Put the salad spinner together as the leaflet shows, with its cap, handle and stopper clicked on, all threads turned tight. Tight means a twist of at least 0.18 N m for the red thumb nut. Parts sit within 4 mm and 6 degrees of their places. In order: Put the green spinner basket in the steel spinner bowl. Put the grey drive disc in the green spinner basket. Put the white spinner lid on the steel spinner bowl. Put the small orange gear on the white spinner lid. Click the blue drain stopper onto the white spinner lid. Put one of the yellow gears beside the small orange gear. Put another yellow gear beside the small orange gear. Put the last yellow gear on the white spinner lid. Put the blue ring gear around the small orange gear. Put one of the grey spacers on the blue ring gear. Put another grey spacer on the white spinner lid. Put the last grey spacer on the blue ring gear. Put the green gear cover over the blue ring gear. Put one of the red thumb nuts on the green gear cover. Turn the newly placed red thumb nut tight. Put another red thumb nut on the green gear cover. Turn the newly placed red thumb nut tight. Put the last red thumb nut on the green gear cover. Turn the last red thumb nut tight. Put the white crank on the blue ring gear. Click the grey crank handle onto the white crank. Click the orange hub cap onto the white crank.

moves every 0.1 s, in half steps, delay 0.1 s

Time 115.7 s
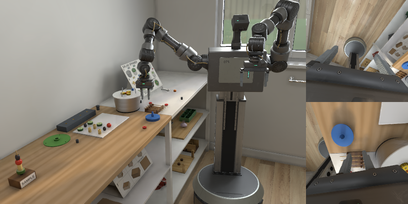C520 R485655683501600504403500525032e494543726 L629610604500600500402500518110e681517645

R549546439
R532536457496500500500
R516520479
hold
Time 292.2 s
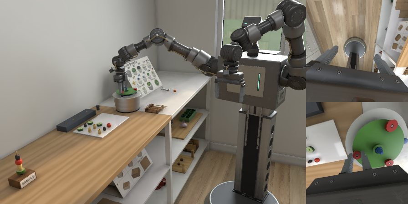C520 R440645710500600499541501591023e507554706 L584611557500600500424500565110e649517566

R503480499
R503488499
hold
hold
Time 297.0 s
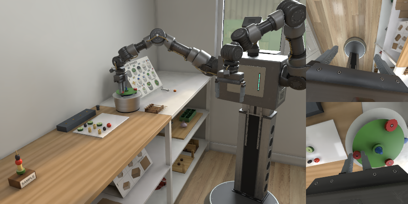C520 R440645710500600500543500590023e506555706 L584610557500600500424500565110e649517566

R500504500500614500500
R502504501500616500500
R502504501500616500500
R502504501500618500500
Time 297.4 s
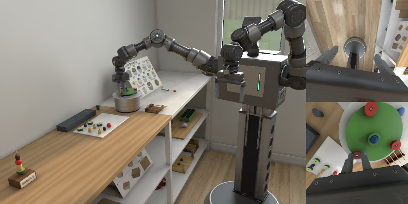C520 R440646710500600500592500540023e505558709 L584610557500600500424500565110e649517566

R500504500500618500500
R500504500500618500500
R500504500500616500500
R500504500500618500500
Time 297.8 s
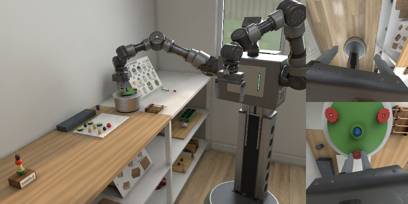C520 R441646710500600500593500464023e504563712 L584610557500600500424500565110e649517566

R500504500500616500500
R500504500500618500500e496514505
R500504500500616500500e497504501
R500504500501618498500
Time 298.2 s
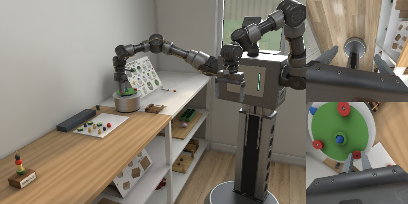C520 R441646710500600500542500409023e503565713 L584610557500600500424500565110e649517566

R501504498501616498500e498504499
R501504498501612498510
R501504498500576500500
hold
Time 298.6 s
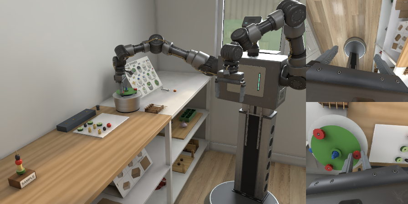C520 R441646710501600500469500405033e503567713 L584610557500600500424500565110e649516566

hold
R502498501500492500500
R502498501500454500500
R500498500500410500500
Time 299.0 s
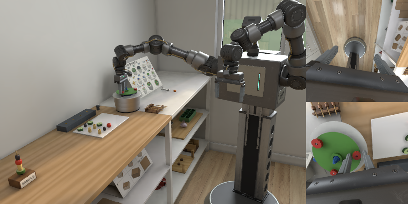C520 R441646710500600500466500406034e503566713 L584610557500600500424500565110e649516566

R500500500500384500500
R500500500500376500500
R500500500500376500500
R500498500500374500500
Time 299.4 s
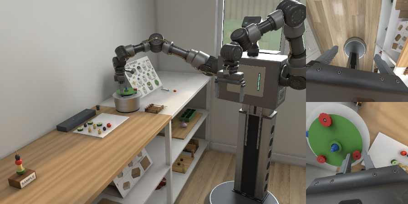C520 R440646710500600500540500408034e504562711 L584610557500600500424500565110e649516566

R500498500500376500500
R500498500500376500500
R500500500499376502500
R500500500499376502500e510472483
